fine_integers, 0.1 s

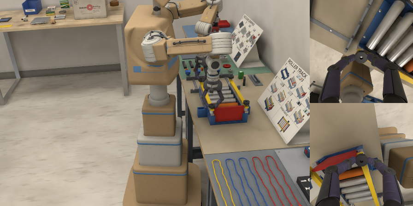R 296 -165 117, 0 0 -100, -99 17 0, 25, tips 0 -20 145, 0 21 146. L 244 138 117, 0 1 -100, 68 -74 0, 25, tips 0 21 145, 0 -21 146. Base. Camera 208 -1647 995, -12 86 -50, 99 11 -5
29587,-16493,11745,-20260,23975,-42,2493,0,-2048,14539,0,2105,14605,24444,13793,11747,-29221,-11383,-36,2496,0,2104,14525,0,-2052,14634,0,0,0

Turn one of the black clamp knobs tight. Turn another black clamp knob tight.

29563,-16206,11806,-17381,26109,-14,1007,0,215,13545,0,-1237,12977,24417,13713,11817,-30341,-8001,26,1039,0,-98,13562,0,1342,13011,2,2,1
